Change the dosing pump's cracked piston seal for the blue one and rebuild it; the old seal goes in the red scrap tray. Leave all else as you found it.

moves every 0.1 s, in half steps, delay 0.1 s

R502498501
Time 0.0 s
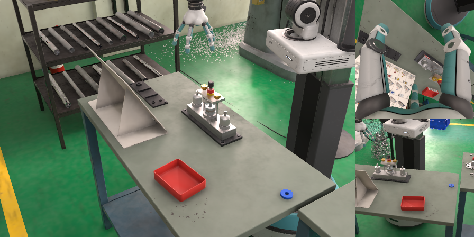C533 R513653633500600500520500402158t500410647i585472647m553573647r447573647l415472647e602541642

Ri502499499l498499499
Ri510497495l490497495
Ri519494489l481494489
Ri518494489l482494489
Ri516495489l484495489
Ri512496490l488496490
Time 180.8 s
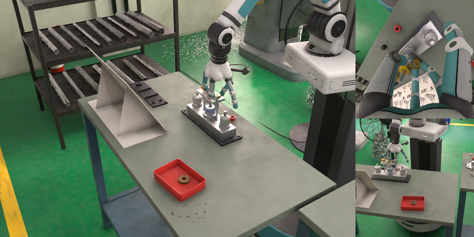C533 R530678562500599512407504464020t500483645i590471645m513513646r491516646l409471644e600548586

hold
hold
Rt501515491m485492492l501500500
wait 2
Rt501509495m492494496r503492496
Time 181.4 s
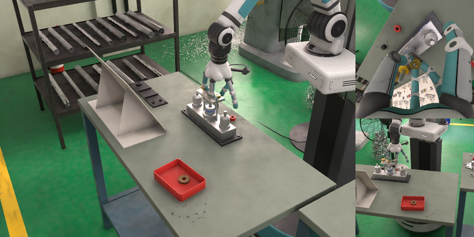C533 R530678562500599512407504464020t500483645i590471645m513513646r490515646l411471645e600548586

R500496502500500500500t500502499m499499499r501499499
Rt500499500m501500500r500501500
Rm500501500
Rt500500499m500501500r499501500
Rt500500499m500501500
Rt500497499m502504499r498503499
R502492501t500496500r498503500
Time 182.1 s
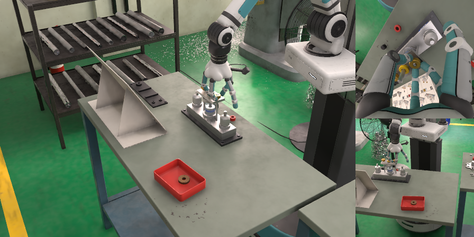C533 R530678562500599512407504464024t500480646i590471645m515514646r490517646l411471645e600548586

R502470501t500497500m501503500r498502500
R503442503i510497495m500502501r498501501l491497495
R499416506498494499500t500499501i516495491m499502501r498501501l484495491
R495404514495482495500t500499501i518494489m499502501r498501501
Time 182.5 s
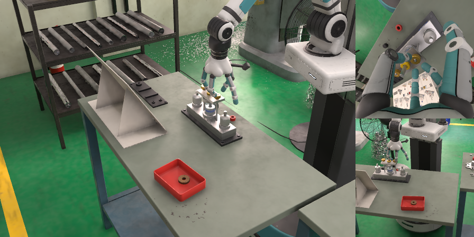C533 R530671562499599512407504464031t500476646i591470644m516518646r488519646l410471644e604546587

R483420535491462490500t500499501l485495490
R472446554488446484500t500499500i506498495l490497492
R462476566484438485500t500499500i504499497m500501500l492498494
R460504573482436486500l497499497
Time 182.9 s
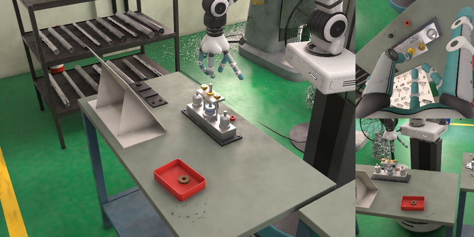C533 R527654569504600506420507441033t500475647i607465634m515520647r486520646l391464633e609543593

R464528566485446489500i504499496l496499496
R477552542490464494500i504499496
R492568518495482497500i503499497
R499580506
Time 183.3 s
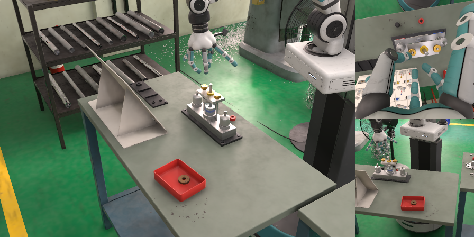C533 R519660581512599498449504414034t500475646i611464631m515520647r486520647l390464632e599547596

R501576504500498502500
R503554503
R504530501
R502512501
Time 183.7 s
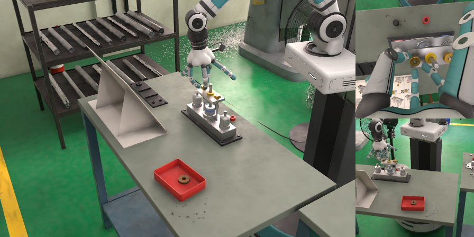C533 R519676582512599498452504412034t500475646i613464629m515520647r486520647l390465632e591551595

hold
hold
hold
Rt500503500m498497500r501497500l497499497
R502498501500502500500t500506500m496495500r504495500
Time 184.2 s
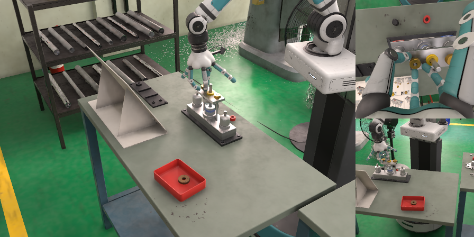C533 R519678582512599498452504412034t500475646i613463629m515520647r486520647l390465632e590552595

Rt500509500m494492500r506492500
Rt500505500m497496500r503496500
Rt500505500m498497500r503495500
Rt500506496i498500501m496495496r503495496l499499498
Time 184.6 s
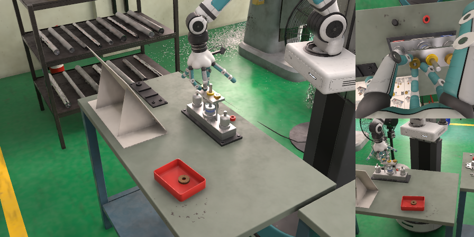C533 R519677581512599498451504413022t500481647i613463629m512516648r489515648l390464632e590552595

R502498501500502500500t500513492i494502505m492490493r507490493l501500501
R503498503500510500500t500515490m491487491r509488491l504501504
R501498504498550500500t500512494i494502505m493490494r507491494l506502505
R503496503498592500500t500511494i494502505l506502505
R503496503500610500500i494502505m490492494l506502504
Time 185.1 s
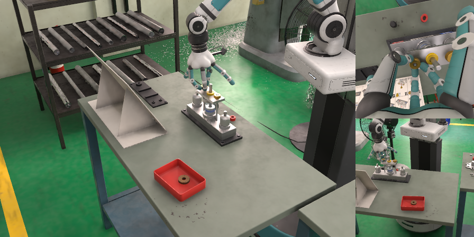C533 R519678582511599496437504422020t500482646i607465634m513514647r491515646l394465635e591551596

R505498503500614500500t500513493i494502504m487492493r504489494l504501503
R502496501500612500500t500514492i494502504m486492491r503487493l503501502
R502496501500604500500t500516490i494502504m484490490r504485492l504501503
R502498500498570500500t500517490i493502504m483490490l502501502
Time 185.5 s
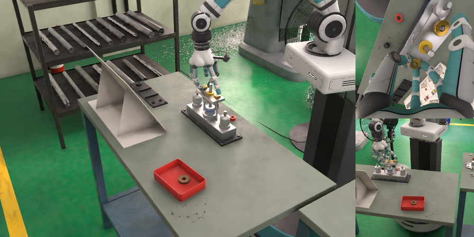C533 R519678582504599489400504494021t500482646i600467639m515513647r493516646l399467639e594549597

R500496500498530500500i493502504r503485492l502501501
Rt501517490i493502504r501484492l499500500
hold
Rt501515492m489490493r501486494l497499498
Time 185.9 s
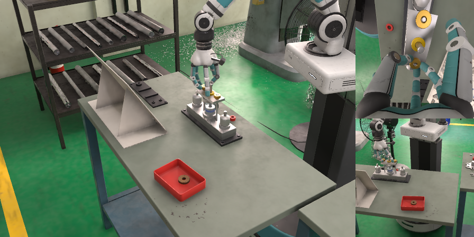C533 R519678582501599488404504526020t500482646i593470643m512514646r494516646l404469642e595549598

Rt500506497i501500500m496496497r501494497l500500501
R501498504500498502500t500499500i503499498m502501501r502500500l503501502
Rr501501500l503501502
R503498503500500500500t500500499m502502500
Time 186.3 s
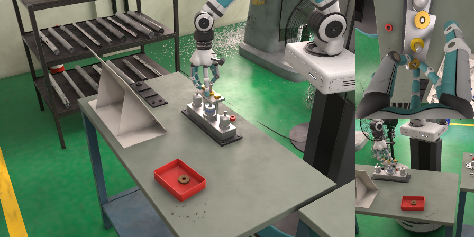C533 R519678582500599488403504526021t500480647i592470644m511514646r493517646l403468642e595549598

R502498501t500500499r500501499
Rt500498499i503499499m502503499r498502499l496499497
Rt500494500i506498496m504505500r494506500l493498495
R502496501t500490500i512496493m505508500r491507500l492497494
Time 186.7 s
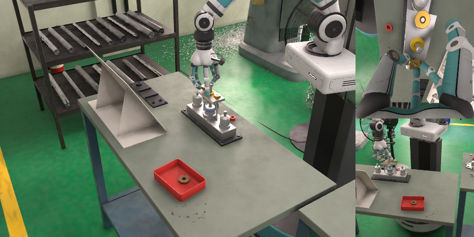C533 R519677582500599488403504526025t500478646i594469643m513516646r493518646l405469643e595548598

R502476501t500489501i513496491m506510501r490508501l486495490
R503448503t500489500i512496491m506510500r490508500l488496491
R505424503500496500500t500491500i505498495m506509500r492508501
R509414502502490501500i504499497l496499497
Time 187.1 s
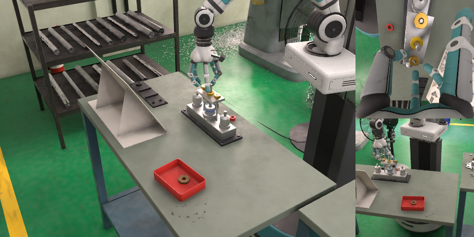C533 R519672582500599488403504526048t500467647i607465635m519525647r483526646l397466637e599547598

R531438499503478503500i504499497l496499496
R557476497505466503500i503499498r498501500l496499496
R573520497509448504500i504499496m500501500
R580552498511432504500i503499497l494498495
